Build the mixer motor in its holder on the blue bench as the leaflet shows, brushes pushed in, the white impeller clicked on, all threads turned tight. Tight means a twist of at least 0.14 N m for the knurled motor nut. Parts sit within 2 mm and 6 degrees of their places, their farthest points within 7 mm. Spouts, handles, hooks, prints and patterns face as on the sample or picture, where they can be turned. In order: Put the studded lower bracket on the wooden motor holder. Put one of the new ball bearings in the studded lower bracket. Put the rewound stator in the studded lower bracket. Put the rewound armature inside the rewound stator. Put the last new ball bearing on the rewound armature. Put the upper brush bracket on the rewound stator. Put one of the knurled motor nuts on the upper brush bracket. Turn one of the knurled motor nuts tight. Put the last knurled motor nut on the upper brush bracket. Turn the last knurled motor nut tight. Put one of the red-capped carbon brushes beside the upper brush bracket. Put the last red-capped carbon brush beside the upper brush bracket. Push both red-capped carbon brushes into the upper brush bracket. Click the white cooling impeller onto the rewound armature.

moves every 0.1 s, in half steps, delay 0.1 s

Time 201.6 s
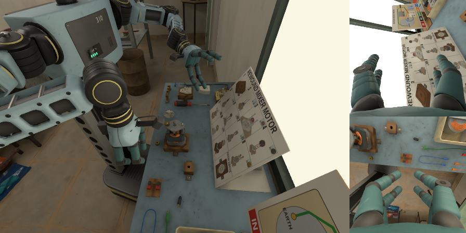C544 R466590310500600499503499400024t519480631i519520631m481521631r481480631e394541284 L524577382551534421459591512112t519566631i519434631m481434631r481566631e486556502

L433602569533408630500e530510442
L404582572541420615500
L388556573547432599500
L388532571550446582500
L395512568550458567500
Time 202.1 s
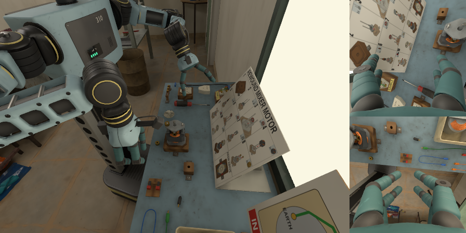C544 R466590310500600499503499400024t519480631i519520631m481521631r481480631e394541284 L513598396534587464407527477112t519566631i519434631m481434631r481566631e491559492

L409500561545468554500
L428492550538478542500
L447488538530486530500
L467490524520492519500
L483494515
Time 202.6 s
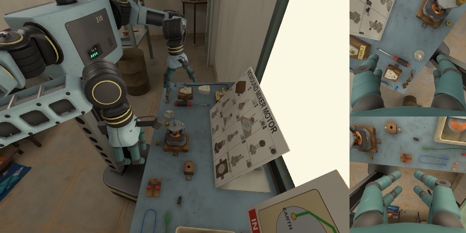C544 R466590310500600499503499400024t519480631i519520631m481521631r481480631e394541284 L496599408504600495408502460112t519566631i519434631m481434631r481566631e494559486

hold
hold
hold
L487510486500496500500t500498500i500503500m500503500r500497500
L475522470500490500500t500487500i500512500m500512500r500488500
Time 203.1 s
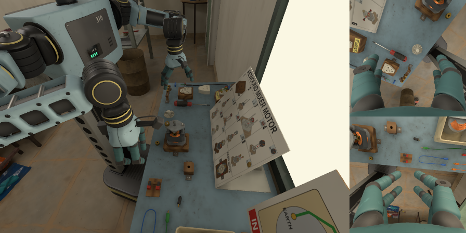C544 R466590310500600499503499400024t519480631i519520631m481521631r481480631e394541284 L494599410500600500409500459112t519566631i519434631m481434631r481566631e494559484

L457540443500482500500i500512500m500512500r500488500
L443552423500474500500t500488500i500512500m500511500r500488500
L434562407499470498500t500488500i500511500m500511500r500489500
L428568399497468499500t500488494i500511498m500511498r500489498
L424570396497468499500t500488490i500511493m500511494r500489493
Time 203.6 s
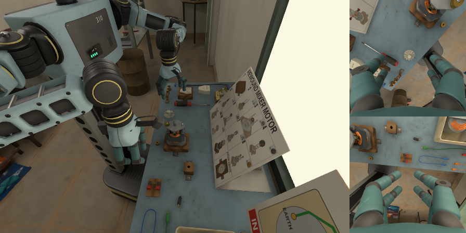C544 R466590310500600499503499400024t519480631i519520631m481521631r481480631e394541284 L486607398500600501415500448086t519550631i519448631m481448631r481552631e495565473

L424572396497466499500t500483482i500513487m500512487r500487487
L424572396497466499500t500486485i500516483m500516483r500484483
L426574400497468499500t500489488i500514485m500514485r500486485
L432578408497472499500t500491494i500510489m500511489r500490489e453534410
L443582423497476499500t500498497i500509493m500509493r500491493e453530425
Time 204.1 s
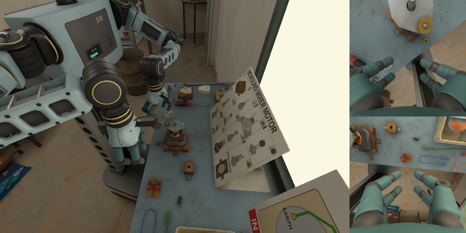C544 R466590309500600499503499400024t519480631i519520631m481521631r481480631e394541284 L472621378500600501429500430043t519528612i519469616m481469616r481531616e489575451

L456588441497480499500t500497499e456528445
L469590462497486499500t500498499i500503498m500502498r500497498e460528463
L481584478i500502499m500502499r500498499e468524480
L491572491497496499500t500498499i500504498m500505498r500496498e478520491
L496550497t500499500i500501500m500502500r500499500
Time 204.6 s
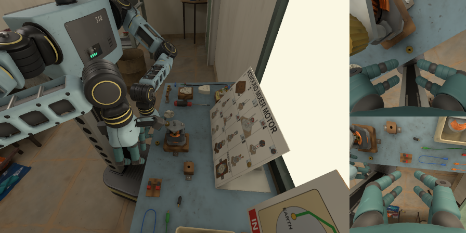C544 R465590309500600499503499400024t519480631i519520631m481521631r481480631e394541284 L464638366500600501438501421029t519522609i519477609m481477610r481523609e480580440

hold
L499510503
Lm500499500
hold
hold
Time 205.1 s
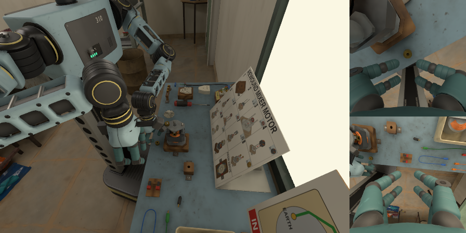C544 R466590309500600499503499400024t519480631i519520631m481521631r481480631e394541284 L463644365500600500439500421027t519521609i519478609m481479609r481522609e478582440

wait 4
L499502503
L499506503
L499510503
L499512503
L499514503
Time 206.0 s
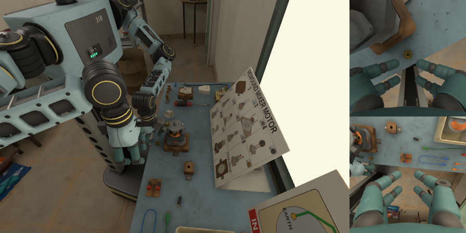C544 R466590309500600499503499400024t519480631i519520631m481521631r481480631e394541284 L463646365500600500439500421027t519521609i519478609m481478609r481522609e478582440

L499514503
L499514503
L499514503
L499516503498500501500
L499516503
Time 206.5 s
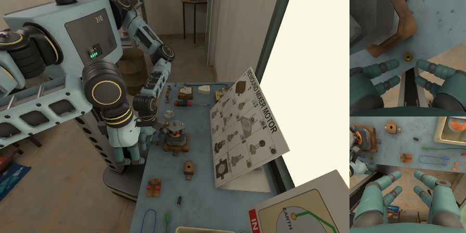C544 R466590309500600499503499400024t519480631i519520631m481521631r481480631e394541284 L463649365500600500439500421027t519521609i519478609m481478609r481522609e477583440

L499516503
L499514503
L498514501
L498514501
L499512503
